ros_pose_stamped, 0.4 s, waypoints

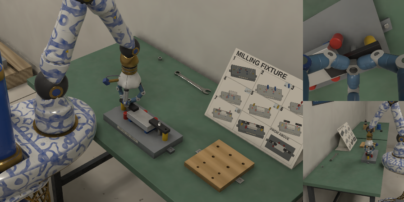R 369 -41 83, 0 0 -100, 83 57 0, 13, tips 0 -14 132, 13 7 131, -12 7 131. Base. Camera -596 -1168 1196, 56 58 -60, 74 -67 4
pose: {position: {x: 0.3688, y: -0.0412, z: 0.0827}, orientation: {x: -0.466, y: -0.885, z: -0.001, w: 0.002}}
gripper: {position: 0.0127}
thumb: {thumb_x: 0.0000, thumb_y: -0.0144, thumb_z: 0.1316}
index: {index_x: 0.0127, index_y: 0.0071, index_z: 0.1313}
middle: {middle_x: -0.0123, middle_y: 0.0070, middle_z: 0.1313}
base: {forward: 0.0000, left: 0.0000, turn_left: 0.000}

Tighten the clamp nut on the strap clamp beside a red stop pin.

pose: {position: {x: 0.3689, y: -0.0410, z: 0.0835}, orientation: {x: -0.823, y: -0.569, z: -0.002, w: 0.002}}
gripper: {position: 0.0000}
thumb: {thumb_x: 0.0000, thumb_y: -0.0100, thumb_z: 0.1290}
index: {index_x: 0.0069, index_y: 0.0041, index_z: 0.1275}
middle: {middle_x: -0.0053, middle_y: 0.0034, middle_z: 0.1266}
